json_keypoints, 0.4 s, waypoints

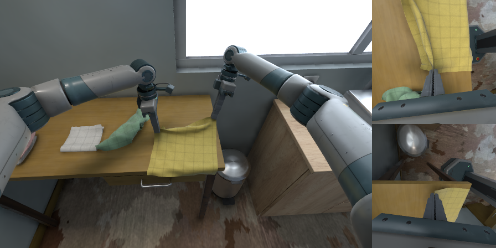R 687 -158 903, -33 26 -91, -94 0 34, 2. L 630 94 894, -13 -7 -99, -99 0 13, 2. Base. Head -3 49. Camera 136 -4 1491, 65 -3 -76, -5 -100 0
{"right": {"points": [726.4, -188.8, 1012.2, 697.2, -158.0, 899.5, 676.7, -158.1, 906.8]}, "left": {"points": [646.0, 102.8, 1012.9, 618.8, 94.5, 895.7, 641.0, 94.5, 892.7]}, "base": [0.0, 0.0, 0.000], "head": [-0.050, 0.851]}

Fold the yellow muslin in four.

{"right": {"points": [751.5, -187.4, 1009.4, 717.8, -157.3, 897.8, 699.2, -157.3, 905.2]}, "left": {"points": [640.6, 100.6, 1010.6, 617.8, 93.8, 892.2, 643.0, 93.9, 890.1]}, "base": [-0.1, 0.0, 0.000]}
